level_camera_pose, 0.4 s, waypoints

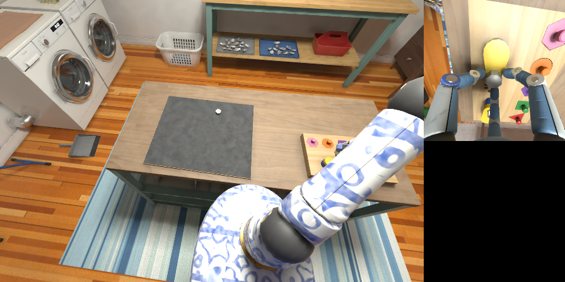R 555 691 323, 0 100 1, 49 0 87, 38, tips 0 -27 146, 23 13 146, -23 14 146. Base. Camera 779, 0 85 52, 100 0 0
R639673331500600501549500587038t500500500i500500500m500500500 B500500500

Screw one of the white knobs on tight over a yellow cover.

R639673330500600500465500594038m499499500
